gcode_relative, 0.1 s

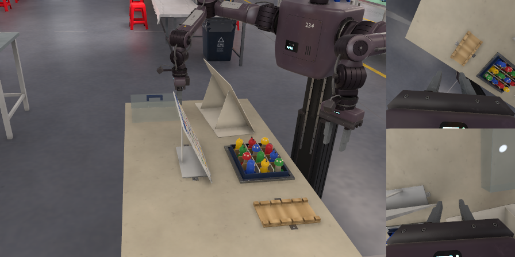R 424 -400 177, -1 0 -100, -56 -83 0, 40. L 442 383 313, 0 1 -100, -2 -100 -1, 43. Base. Camera 1379 847 840, -57 -68 -46, -78 63 3

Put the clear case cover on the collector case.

T1 G91 G1 X8.8 Y-26.8 Z-1.1 A0.0 B-0.2 C0.8 S40.1
